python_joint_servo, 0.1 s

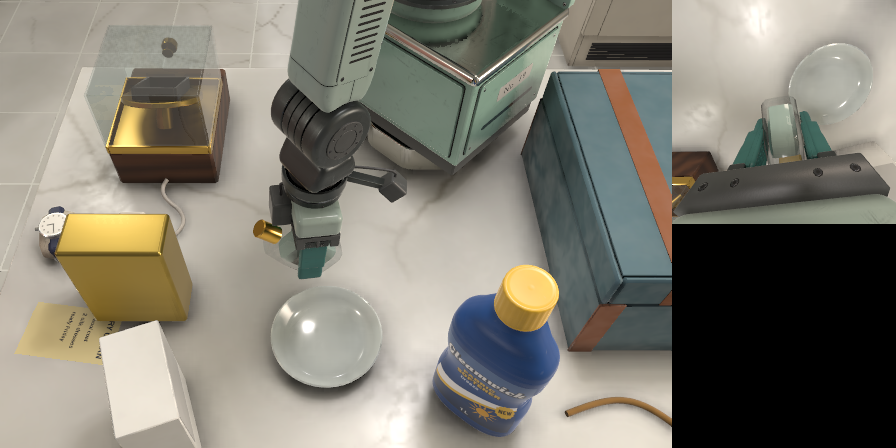R joints -31 42 -11 130 29 6 28, 349 89 93, 8 -5 -100, 56 83 0, 44. Camera 633 418 738, -42 -41 -81, -71 71 1
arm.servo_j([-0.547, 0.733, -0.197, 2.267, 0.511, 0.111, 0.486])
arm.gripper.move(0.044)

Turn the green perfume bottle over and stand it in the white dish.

arm.servo_j([-0.788, 0.771, -0.334, 2.268, 0.529, 0.011, 0.549])
arm.gripper.move(0.034)
